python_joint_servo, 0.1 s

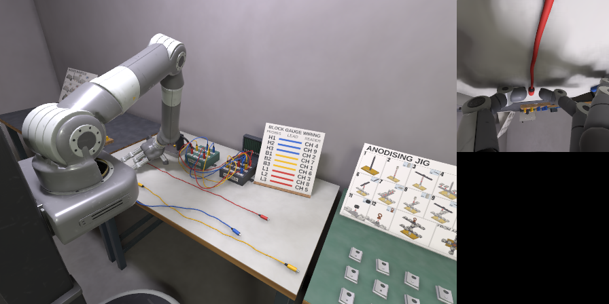R joints -12 66 19 99 57 33 126, 476 423 10, -17 66 -73, -99 -11 13, 20, tips 0 -23 158, 30 124 157, 0 21 160, -30 123 158. Torso joints 850. Camera -100 -551 667, 70 52 -49, 61 -79 4
arm.servo_j([-0.209, 1.144, 0.327, 1.726, 0.999, 0.575, 2.193])
arm.gripper.move(0.020)
arm.move_thumb(0.000, -0.023, 0.158)
arm.move_index(0.030, 0.124, 0.157)
arm.move_middle(0.000, 0.021, 0.160)
arm.move_ring(-0.030, 0.123, 0.158)
torso.move(0.850)

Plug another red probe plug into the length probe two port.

arm.gripper.move(0.012)
arm.move_thumb(0.000, -0.019, 0.158)
arm.move_index(0.030, 0.125, 0.157)
arm.move_middle(0.000, 0.016, 0.160)
arm.move_ring(-0.030, 0.125, 0.157)
